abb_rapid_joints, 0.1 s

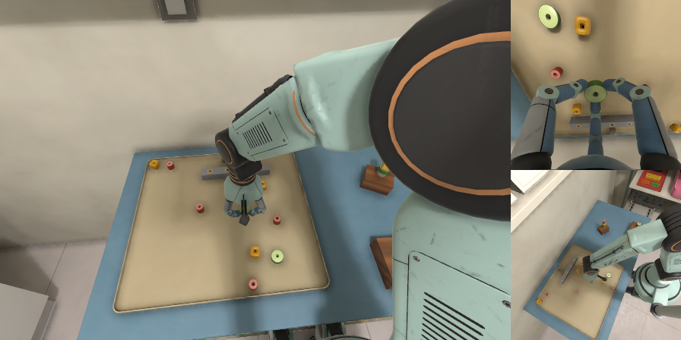R joints -28 14 116 -6 40 -25, 355 196 912, 0 1 -100, 55 84 1, 29, tips 0 -22 146, 19 11 147, -21 11 147. Torso joints 228. Base. Camera 50 201 1469, 61 -7 -79, -11 -99 0
MoveAbsJ [-27.7,14.3,116.4,-6.3,40.4,-24.6], vmax, fine, tool0;
g_MoveTo 28.8;
Set_thumb [0.0,-22.2,146.5];
Set_index [18.6,10.6,146.8];
Set_middle [-20.8,11.2,146.7];
Set_torso [228.5];
Set_base [0.0,0.0,0.0];

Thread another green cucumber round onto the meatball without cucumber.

MoveAbsJ [-22.5,8.7,122.1,-5.5,40.3,-30.3], vmax, fine, tool0;
g_MoveTo 14.3;
Set_thumb [0.0,-18.4,145.3];
Set_index [12.9,7.6,144.8];
Set_middle [-14.9,8.4,144.7];
Set_base [-0.1,-0.2,0.0];
